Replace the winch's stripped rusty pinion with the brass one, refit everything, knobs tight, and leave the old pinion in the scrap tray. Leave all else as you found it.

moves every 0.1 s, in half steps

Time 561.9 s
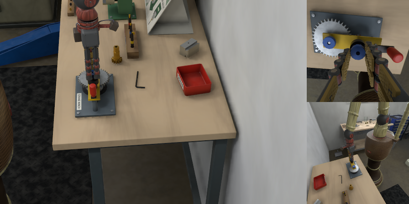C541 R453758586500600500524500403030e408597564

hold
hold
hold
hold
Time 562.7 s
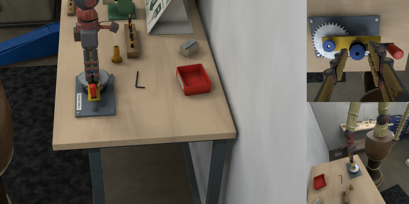C541 R453758586500600500503500400043e408597564

R498496499500614500500
R499496498500614500500
R501498498500614500500
R499498498499614498500
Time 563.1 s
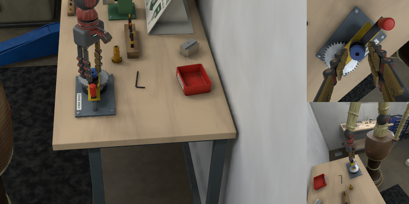C541 R453758586500600500429500429043e408597564

R499498498499616498500
R497496497500616500500
R499496496500614500500
R499496498500614500500
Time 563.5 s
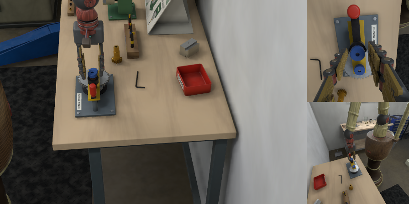C541 R453758586500600500400500503043e407597564

R499498498500614500500
R498498499500614500500
R497498497500614500500
R497496497500616500500
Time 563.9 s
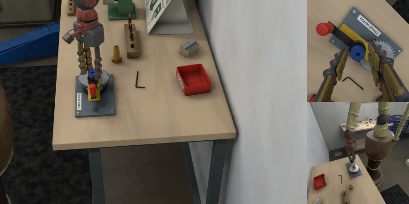C541 R453758586500600500434500575043e407597564

R499496496500616500500
R499496498500614500500
R499498498500614500500
R498498499500614500500
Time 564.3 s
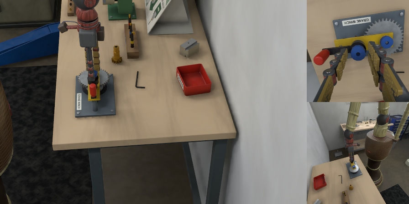C541 R453758586500600500509500600043e407597564

R497498497500614500500
R499496496500614500500
R499496496500614500500
R499496498500616500500
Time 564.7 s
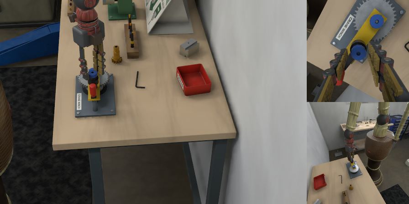C541 R453758586500600500579500562043e407597564

R498498499498616501500
R499498498498614501500
R499496498499614498500
R499496498499614498500
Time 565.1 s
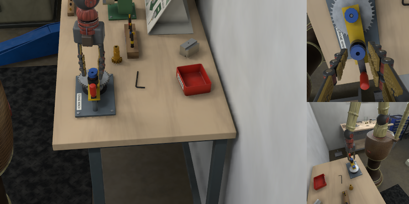C541 R453758586500600500599500484043e407597564

R497496497500614500500
R497498497500608500480
R499498498500574500500
R499498498500536500500
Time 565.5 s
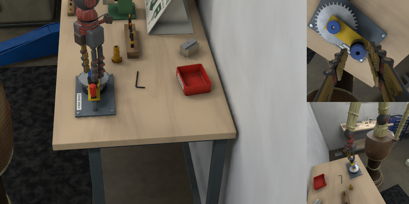C541 R453758586500600500571500429042e407597564

R499496498
hold
hold
hold
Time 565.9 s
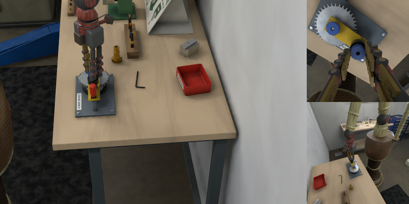C541 R453758586500600500569500428030e407597564

hold
hold
R499496498500454500490
R499496498500410500500
